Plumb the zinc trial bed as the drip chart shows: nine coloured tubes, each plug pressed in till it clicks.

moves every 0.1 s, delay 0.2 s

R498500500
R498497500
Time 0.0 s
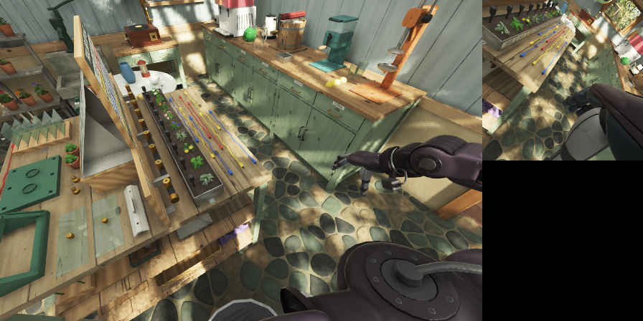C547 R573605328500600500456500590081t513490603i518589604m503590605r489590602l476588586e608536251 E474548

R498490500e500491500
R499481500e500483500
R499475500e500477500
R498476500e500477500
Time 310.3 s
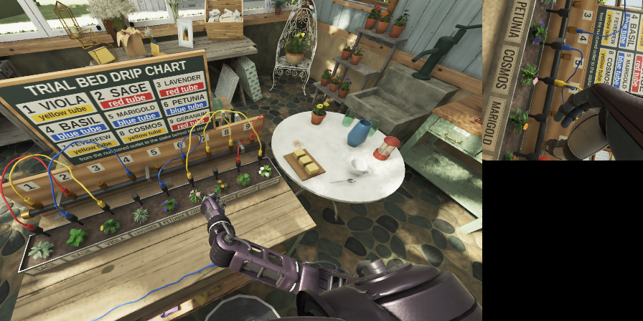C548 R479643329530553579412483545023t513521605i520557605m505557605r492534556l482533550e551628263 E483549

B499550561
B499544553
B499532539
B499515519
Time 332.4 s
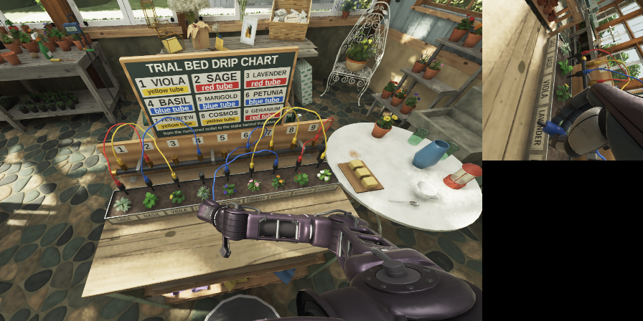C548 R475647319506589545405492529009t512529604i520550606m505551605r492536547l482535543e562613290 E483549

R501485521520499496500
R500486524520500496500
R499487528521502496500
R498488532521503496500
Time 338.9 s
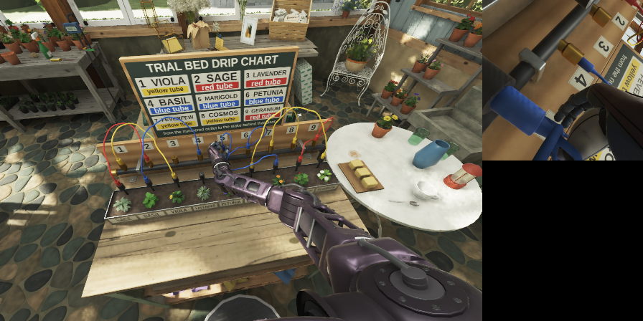C548 R480638390538510592408500538024t513521604i519558605m505557605r492534555l482533550e535607303 E483549

Ri500495500m500496500
Rt500504500i500495500m500496500
Rt500504500i500495500m500496500
Rt500504500i500495500m500496500
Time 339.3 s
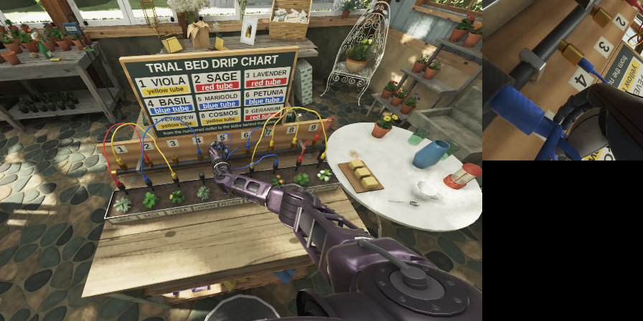C548 R480638390538510592408501538015t512525604i519554605m505554605r492534555l482533550e535607303 E483549

Rt500499500i500500499m500496500
Ri500501499m500496500
Rm500495500
Rt500503499i500499500m500500499
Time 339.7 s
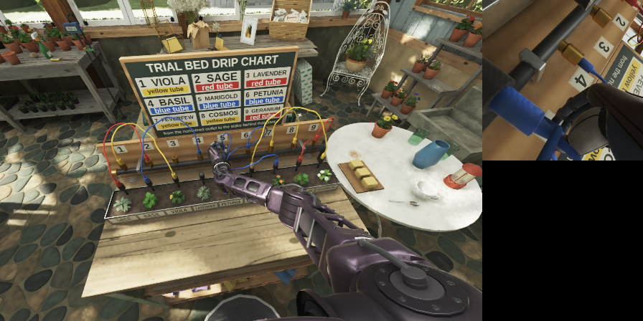C548 R480638390538510592408501538010t512527605i520551606m505549605r492534555l482533550e535607303 E483549

R499499499t501512497i499495499m500497498r500500499l500500499
Rt502517495i499493498m500495497r500500497l500500498
Rt502514495
R499501499t502516495i499493498m499493497l501500498
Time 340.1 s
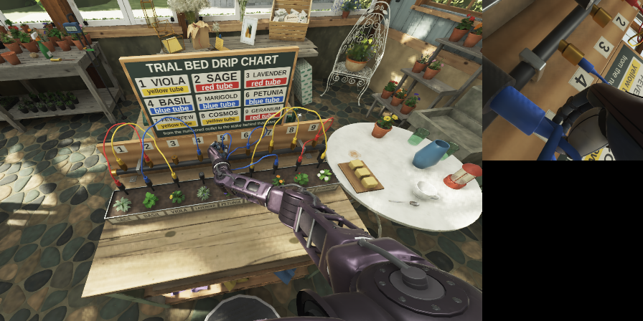C548 R480638390538510592408501538009t512528604i520551605m505547605r492534555l482533550e535607303 E483549

R499503499t503518493i499491497m499492496r500500498l501500498
R499505498r500500498
R499507498t504521491i498490496m499490495r500500498l500500498
R500508499t505523490i498489496m499489495r500500498l500500498
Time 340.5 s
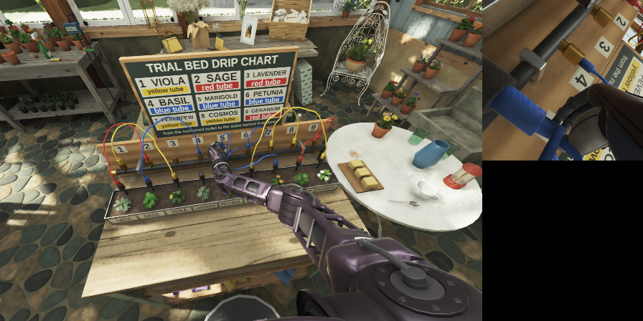C548 R480638390538510592408501538007t511529604i520550605m505547605r492534552l483533548e534607303 E483549

R500509499t506525489i498488495m499488494r500500498
R500511499r500501498l500500498
R500512499
R500513499l500501499
